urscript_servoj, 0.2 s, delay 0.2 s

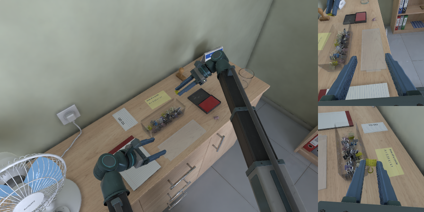R joints 35 183 183 54 -103 81, 742 -429 108, 28 77 -57, 94 -34 0, 22. L joints -13 57 80 58 -79 97, 576 -152 121, 0 -86 -52, -100 0 0, 60. Torso joints 556. Camera 275 68 858, 48 -38 -79, -64 -77 -2
servoj([0.6152, 0.183, 0.183, 0.9442, -1.7918, 1.4103]) # right
rq_move(185) # right
servoj([-0.2205, 0.057, 0.080, 1.0179, -1.3782, 1.6848]) # left
rq_move(64) # left
set_torso([0.556])

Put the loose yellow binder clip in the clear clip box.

servoj([0.5822, 0.133, 0.133, 0.9416, -1.5080, 1.6064]) # right
rq_move(216) # right
